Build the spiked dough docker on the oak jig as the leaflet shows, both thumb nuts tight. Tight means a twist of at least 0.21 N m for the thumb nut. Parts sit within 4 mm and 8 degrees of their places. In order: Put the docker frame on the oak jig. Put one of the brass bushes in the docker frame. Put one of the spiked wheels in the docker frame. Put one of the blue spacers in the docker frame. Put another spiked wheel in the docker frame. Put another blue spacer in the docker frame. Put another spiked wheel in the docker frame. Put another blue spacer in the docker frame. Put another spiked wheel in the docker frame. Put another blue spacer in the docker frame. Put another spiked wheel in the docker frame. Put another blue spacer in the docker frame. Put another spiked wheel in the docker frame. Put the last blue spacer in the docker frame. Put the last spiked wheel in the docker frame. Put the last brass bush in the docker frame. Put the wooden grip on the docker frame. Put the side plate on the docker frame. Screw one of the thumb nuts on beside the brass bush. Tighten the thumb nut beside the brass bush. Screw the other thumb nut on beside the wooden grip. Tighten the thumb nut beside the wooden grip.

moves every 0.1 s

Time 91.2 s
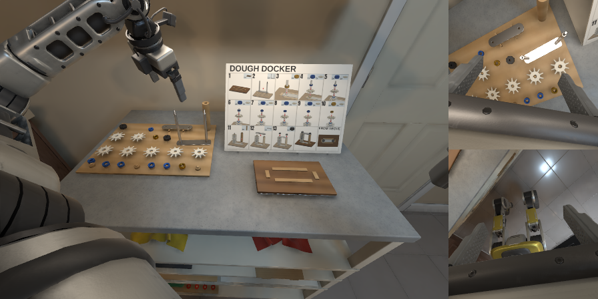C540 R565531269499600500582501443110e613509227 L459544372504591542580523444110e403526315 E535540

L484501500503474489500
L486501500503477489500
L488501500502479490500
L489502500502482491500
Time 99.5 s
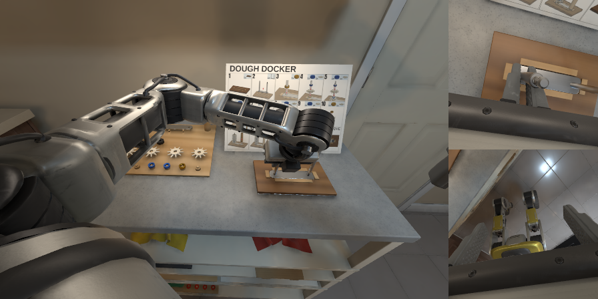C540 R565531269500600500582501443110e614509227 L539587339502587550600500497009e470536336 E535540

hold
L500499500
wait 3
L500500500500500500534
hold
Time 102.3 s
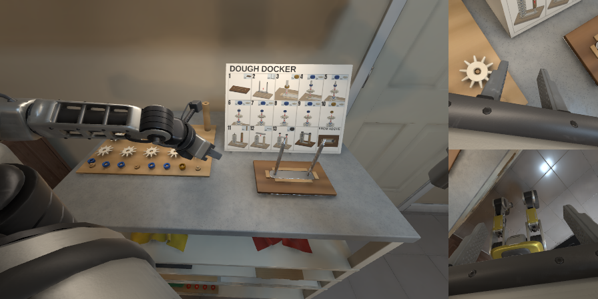C540 R565531269499600500582501443110e614509227 L489586350549575545568499427043e394532304 E535540

L453499494502510498500e468494441
L457498491502509498500
L467501492502506498500
L478507495501504499500
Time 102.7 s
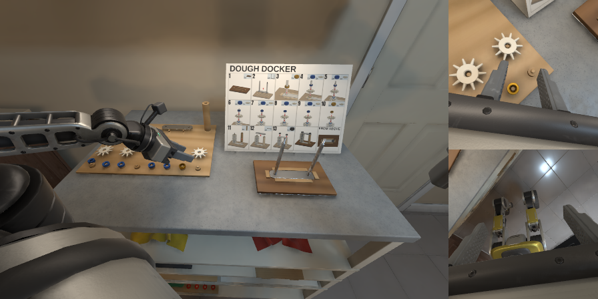C540 R565531269499600500582501443110e614509227 L472585347557571541559499420043e384528281 E535540

L489507498
hold
hold
L500509499500500500488
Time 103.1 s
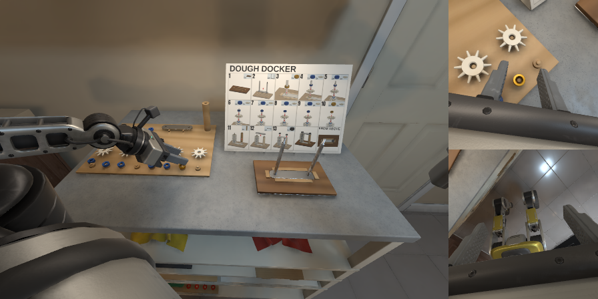C540 R565531269499600500582501443110e613509227 L468587346558571540557499418043e384527279 E535540

L499517499
L499519499
L500516500
L500509500
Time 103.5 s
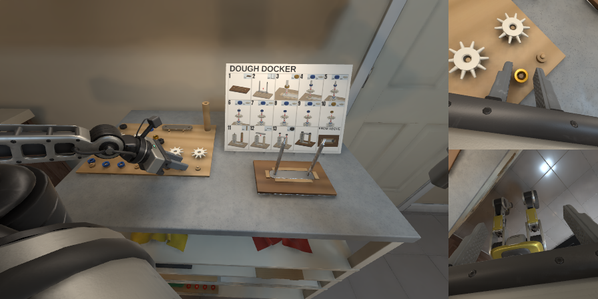C540 R565531269500600500582501443110e613509227 L468594346558571540557499418031e384527282 E535540

hold
hold
hold
L500500500500500500480
hold
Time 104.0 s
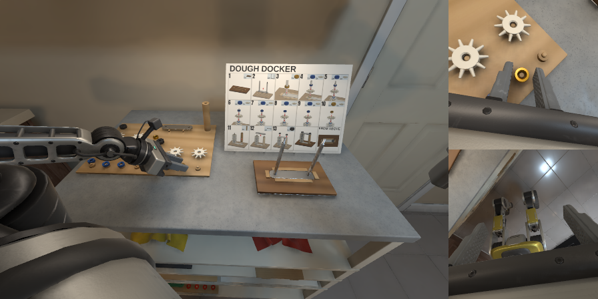C540 R565531269499600500582501443110e614509227 L468595346558571540557499418020e384527282 E535540

hold
hold
L501493500
L502482501
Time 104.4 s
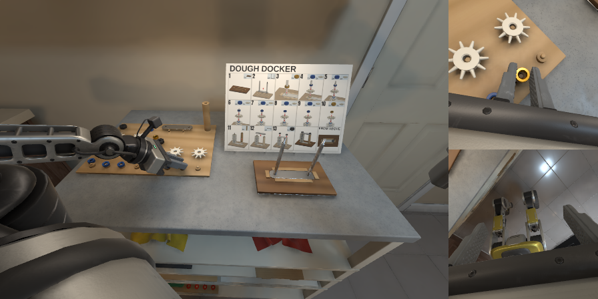C540 R565531269499600500582501443110e614509227 L468593346558571540557499418020e384527281 E535540

L510474502501503500500
L524471505501506500500
L537472507500507500500
L544473508499508500500
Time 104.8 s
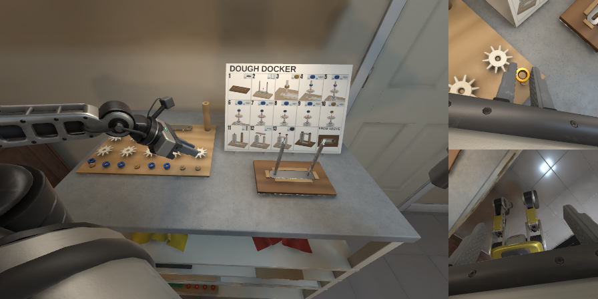C540 R565531269500600500582501443110e613509227 L480580348561571535550500413020e386528288 E535540

L546474506500506500500
L547475503501503500500
L548476499
L547477495500497499500
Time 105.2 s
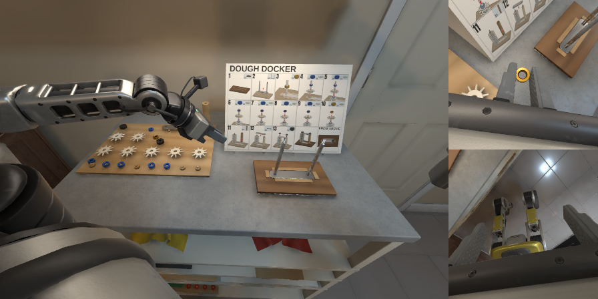C540 R565531269500600500582501443110e614509227 L498571349563571533546500411020e396531307 E535540

L547477491500494499500
Re500500500 L547478489500493500500e543495541
L547480488500494500500
L547482487500495500500
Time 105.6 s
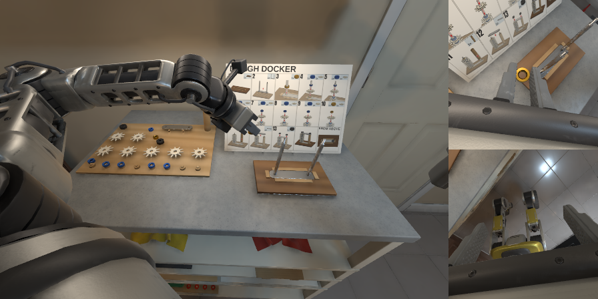C540 R565531269500600500582501443110e613509227 L522560344559571539554500416020e415529325 E535540

L546485485
L543487485500498499500
L534496488
L520507493e522497506
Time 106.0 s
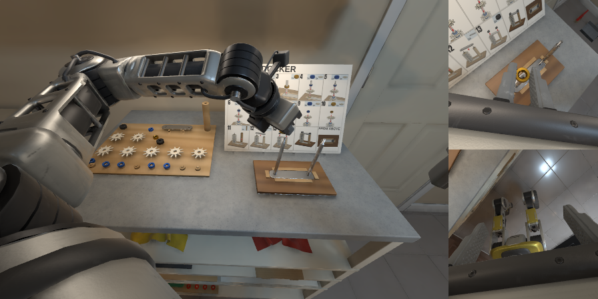C540 R565531269500600500582501443110e613509227 L539557339558571540557500418020e436527335 E535540

L508510497e509501502
L502505499500501500500e503502500
hold
hold
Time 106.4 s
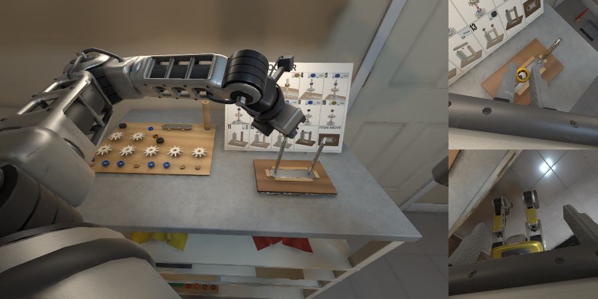C540 R565530269500600500582501443110e613509227 L540558338558571540556500417020e439526335 E535540

L500499500
hold
hold
L499503500
L499506500
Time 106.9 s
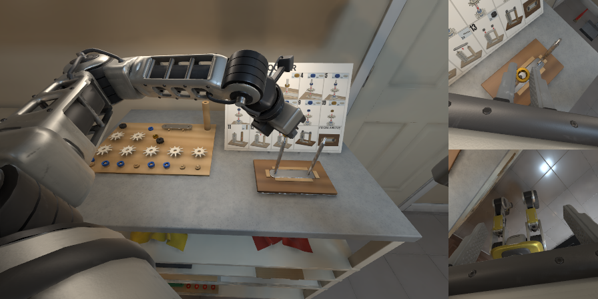C540 R565530269499600500582501443110e613509227 L540558338559571540556500417020e438526335 E535540

L499510500
L499514500
L500516500
L500518500
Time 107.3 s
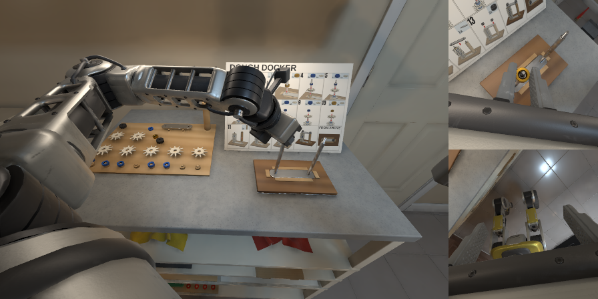C540 R565530269499600500582501443110e613509227 L540564338559571540556500417020e438529335 E535540

L500525500
L500532500
L500538500
L500541500e500515499
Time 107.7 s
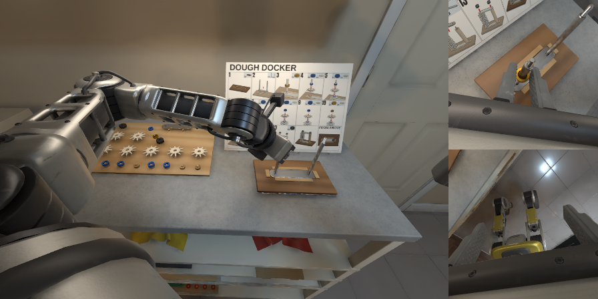C540 R565530269499600500582501443110e613509227 L540578338558571540556500417020e438536335 E535540

L500537500e502515498
L500531500e502515498
L500523500
L499514500
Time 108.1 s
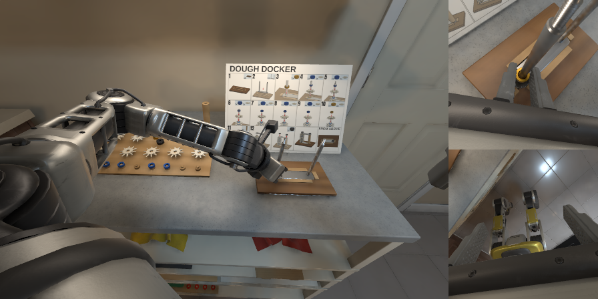C540 R565532269499600500582501443110e614509227 L540593338559571540556500417020e439543334 E535540

L499506500
L500502500
hold
hold
L500501500500500500540
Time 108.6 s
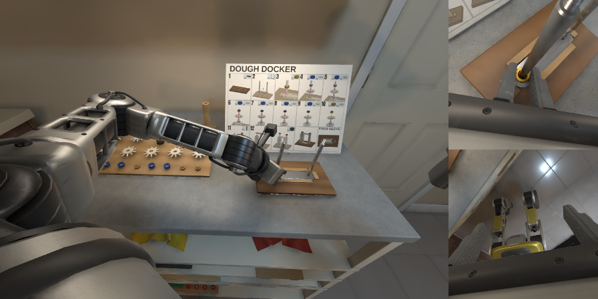C540 R565531269499600500582501443110e614509227 L540594338559571540556500417020e439544334 E535540

L500500500500500500540
L500501500500500500540
L501500499500500500516
hold
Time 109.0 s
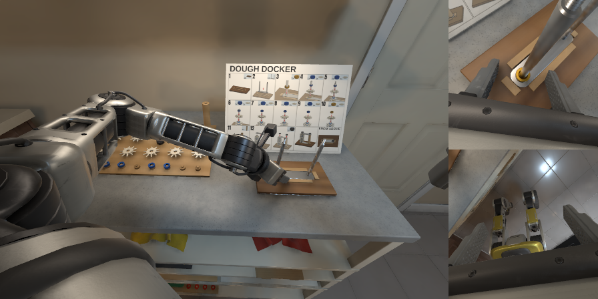C540 R565531269500600500582501443110e614509227 L540595338559571540556500417068e439544334 E535540

L500500500
L497495499
L492487495
L483482496
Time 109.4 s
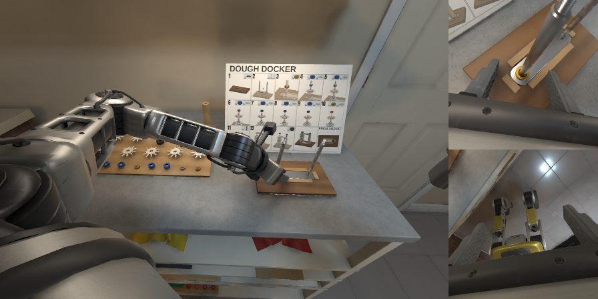C540 R565531269499600500582501443110e613509227 L538592337559571540556500417068e437543334 E535540

L474482500
L466486508
L460493516
L457498521
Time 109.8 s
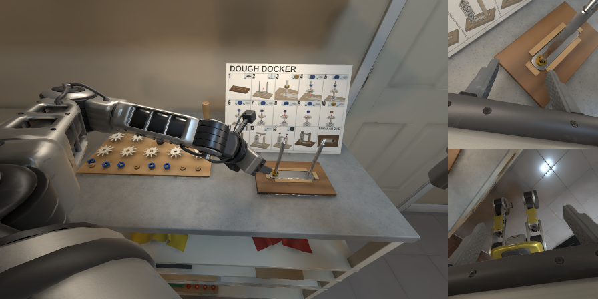C540 R565531269499600500582501443110e614509227 L524586340559571540556500417068e420538328 E535540

L456499522
L457499522
L457499522
L456499522
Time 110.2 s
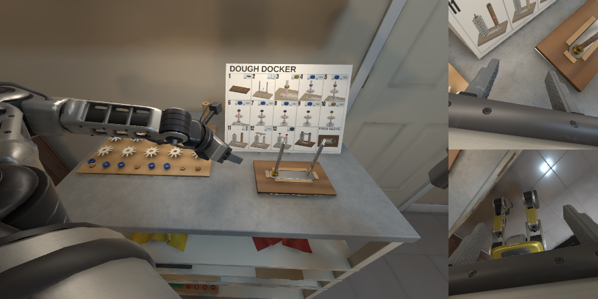C540 R565531269499600500582501443110e614509227 L504585350559571540556500417068e402534314 E535540

L456499522
L458499522
L460500521e484496477
L468504516e489499484
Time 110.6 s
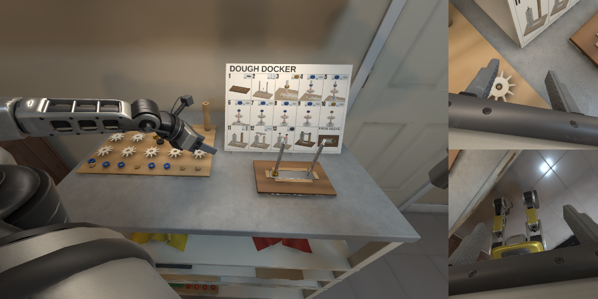C540 R565531269499600500582501443110e613509227 L485585360559571540557500418068e392530301 E535540

L480509510e495500492
L490510505e499500498
hold
hold
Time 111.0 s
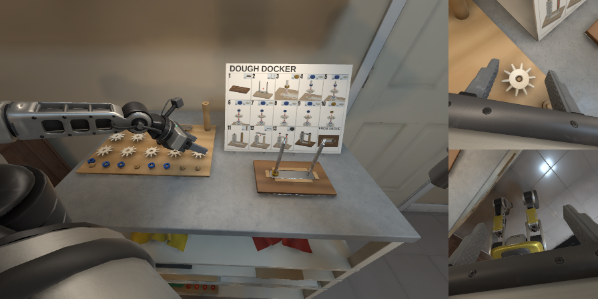C540 R565531269499600500582501443110e613509227 L479588362559570540556500417068e391530299 E535540

L500500500
hold
L500505500
L500513500
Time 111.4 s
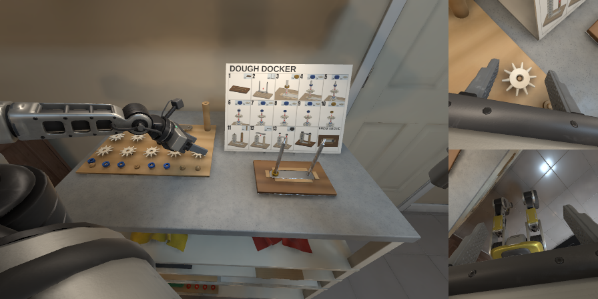C540 R565531269499600500582501443110e614509227 L479590362558571540556500417068e391530299 E535540

L501518500
L501517500
L499512500
L499505500
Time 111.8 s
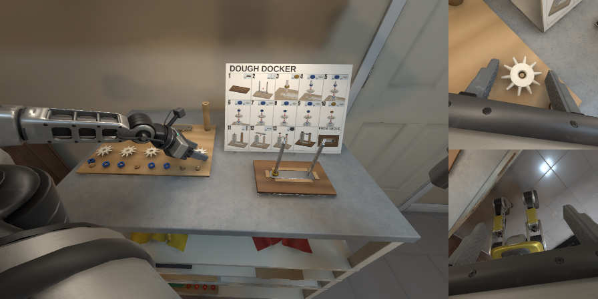C540 R565531269499600500582501443110e614509227 L479596362558571540556500417068e392531301 E535540

hold
hold
L501500500500500500481
hold
L500500500
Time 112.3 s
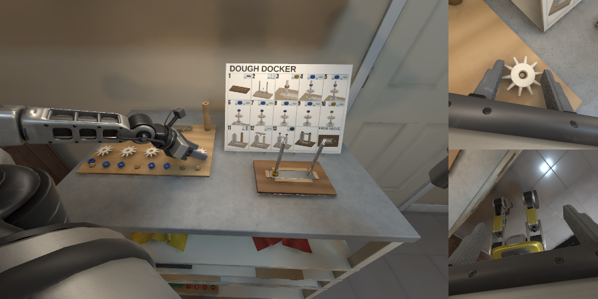C540 R565531269499600500582501443110e614509227 L480596362558571540556500417055e393531302 E535540

hold
L500494500
L501484500500500500493
L507475497500501500504
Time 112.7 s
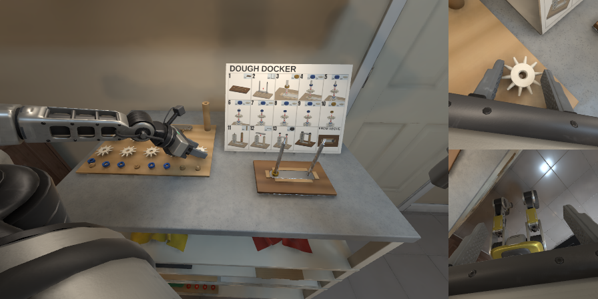C540 R565531269499600500582501443110e614509227 L480594362559571540556500417055e392530301 E535540

L518470492500502500500
L527470488500502500500
L534470486500502500500
L537472485500502500500
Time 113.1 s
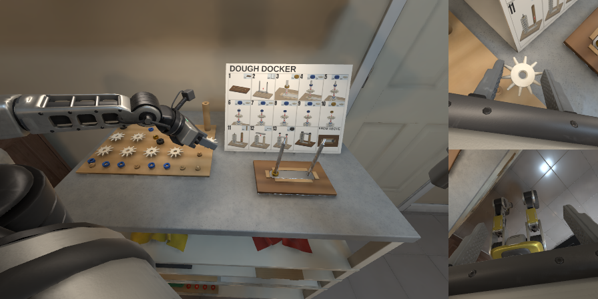C540 R565531269500600500582501443110e614509227 L491580358560571538554500416055e394531304 E535540

L538473485
L539474484
L540476484500499500500
Re500500500 L541478484500498500500e534496532
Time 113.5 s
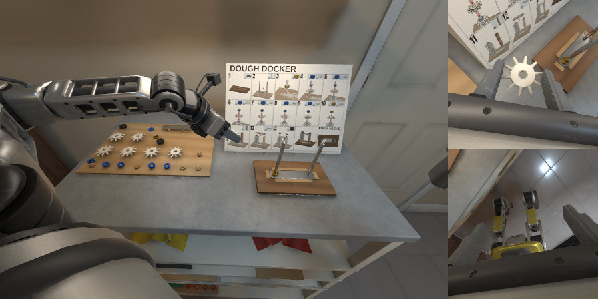C540 R565531269500600500582501443110e614509227 L506569352560571538553500415055e404532316 E535540

L541480485500498500500e539492531
L542481484500498500500
L543483483
L541486484500499499500
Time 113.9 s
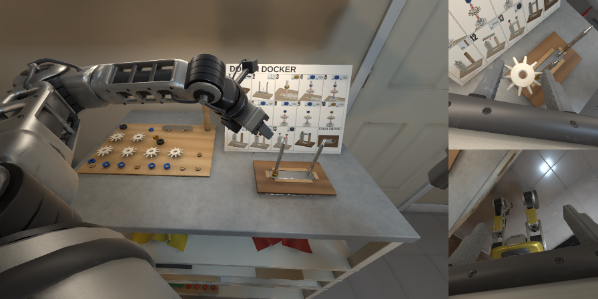C540 R565532269500600500582501443110e614509227 L527560344558571540556500417055e424529330 E535540

L538490485
L529498488
L517508493
L507510497500501500500e506501502
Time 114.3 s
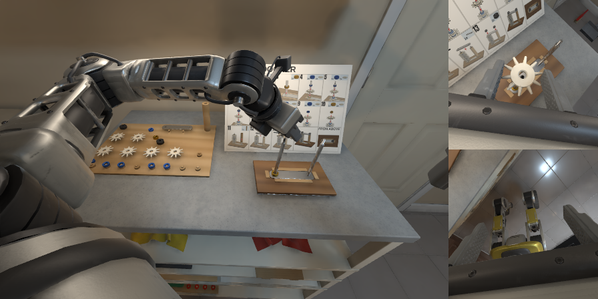C540 R565532269500600500582501443110e613509227 L540559339558571540557500418055e438528335 E535540

hold
L500501499
hold
hold
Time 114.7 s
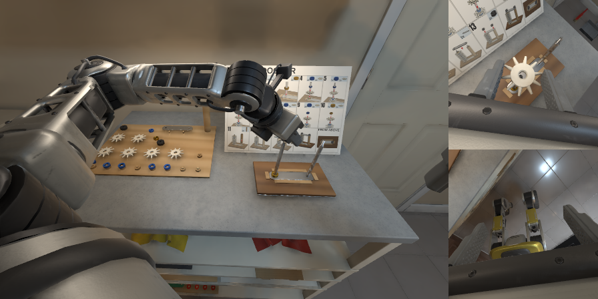C540 R565533269500600500582501443110e614510227 L540561338559571540556500417055e439529335 E535540

L499506500
L499512500
L500515501
L500517500
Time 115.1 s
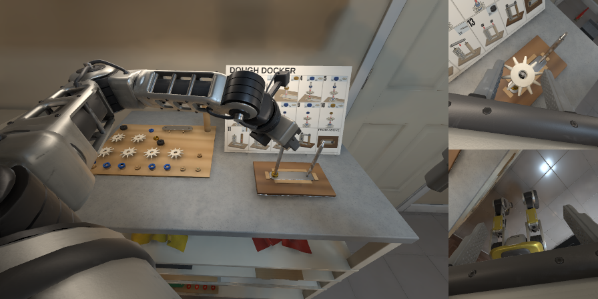C540 R565533269499600500582501443110e614510227 L540566338559571540556500417055e438531335 E535540

L500521500
L500527500
L499535500
L500541500e501518498
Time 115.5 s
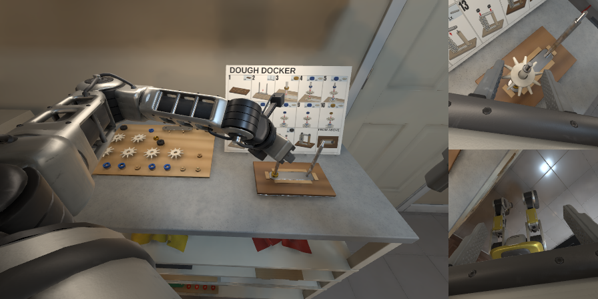C540 R565533269499600500582501443110e614510227 L540578338559571540556500417055e438537335 E535540

L500540500e502517498
L500534500e502515498
L499525500e502512498
L499516499e501507499
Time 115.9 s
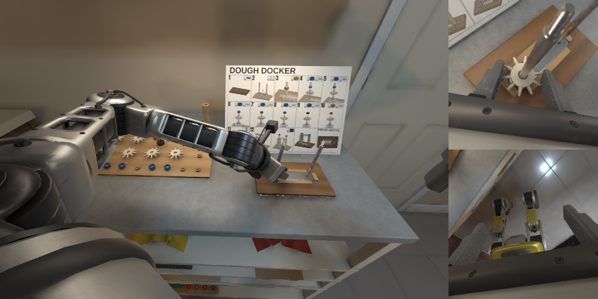C540 R565533269499600500582501443110e614510227 L540593338559571540556500417055e438544334 E535540

L500507500
L500502500
hold
hold
L500501500500500501514
